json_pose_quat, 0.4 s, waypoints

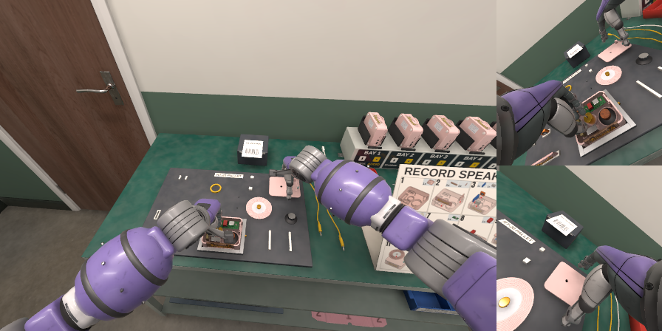R 585 -86 75, 3 0 -100, 100 4 3, 96, tips 15 -11 123, 23 100 126, 6 105 125, -10 41 65. L 398 126 76, 0 0 -100, -100 0 0, 13, tips 15 -33 125, 24 -61 126, 6 -61 126, -10 -40 66. Base. Head 5 45. Camera 102 7 625, 71 6 -70, 8 -100 0
{"right": {"position": [0.585, -0.086, 0.075], "rotation": [0.010, 0.691, 0.722, 0.011], "gripper": 0.096, "thumb": [0.015, -0.011, 0.123], "index": [0.023, 0.100, 0.126], "middle": [0.006, 0.105, 0.125], "ring": [-0.010, 0.041, 0.065]}, "left": {"position": [0.398, 0.126, 0.076], "rotation": [0.001, -0.706, 0.708, 0.002], "gripper": 0.013, "thumb": [0.015, -0.033, 0.125], "index": [0.024, -0.061, 0.126], "middle": [0.006, -0.061, 0.126], "ring": [-0.010, -0.040, 0.066]}, "base": [0.000, 0.000, 0.000], "head": [0.080, 0.781]}

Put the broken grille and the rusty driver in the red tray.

{"right": {"position": [0.440, -0.084, 0.119], "rotation": [0.001, 0.568, 0.823, 0.002], "thumb": [0.015, -0.010, 0.124], "index": [0.024, 0.104, 0.124], "middle": [0.006, 0.106, 0.125], "ring": [-0.010, 0.040, 0.066]}, "left": {"position": [0.397, 0.126, 0.076], "rotation": [0.002, -0.705, 0.709, 0.002], "index": [0.024, -0.060, 0.126], "middle": [0.006, -0.061, 0.125], "ring": [-0.010, -0.040, 0.067]}}
